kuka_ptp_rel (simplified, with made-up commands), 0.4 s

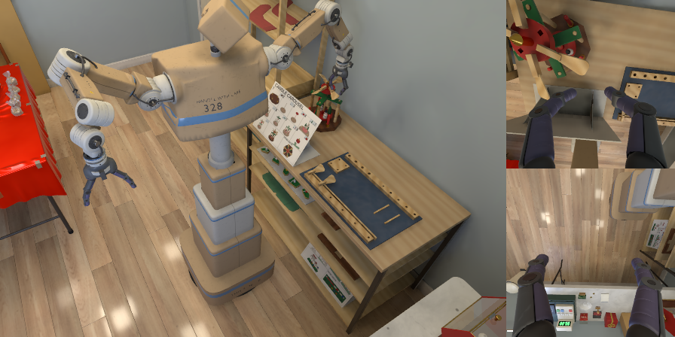R joints -7 132 1 103 -71 38 23, 287 -519 525, 0 0 -100, 0 100 0, 126, tips 0 -74 146, 0 74 147. L joints 17 120 -105 88 -5 28 -91, -38 717 322, -2 4 -100, 99 16 -1, 43, tips 0 30 146, 0 -30 147. Torso joints 746. Base. Camera 1152 -520 1417, -59 36 -72, 51 86 2

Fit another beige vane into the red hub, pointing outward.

L: PTP_REL {A1 -4.86, A2 0.59, A3 14.36, A4 14.93, A5 -7.48, A6 -12.56, A7 4.14}
